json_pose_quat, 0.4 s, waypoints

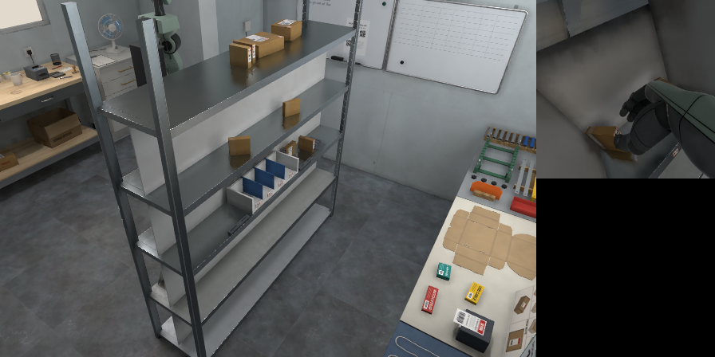R 297 -589 143, 57 -66 -50, -76 -65 -1, 39, tips 19 27 149, 31 85 150, 8 85 150, -13 48 79. Base. Camera -1678 -1918 1440, 68 45 -58, 55 -83 1
{"arm": {"position": [0.297, -0.589, 0.143], "rotation": [0.208, 0.784, -0.364, 0.457], "gripper": 0.039, "thumb": [0.019, 0.027, 0.149], "index": [0.031, 0.085, 0.150], "middle": [0.008, 0.085, 0.150], "ring": [-0.013, 0.048, 0.079]}, "base": [0.000, 0.000, 0.000]}

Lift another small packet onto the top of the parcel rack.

{"arm": {"position": [0.297, -0.614, 0.113], "rotation": [0.210, 0.786, -0.362, 0.455], "gripper": 0.038, "middle": [0.007, 0.084, 0.150]}}
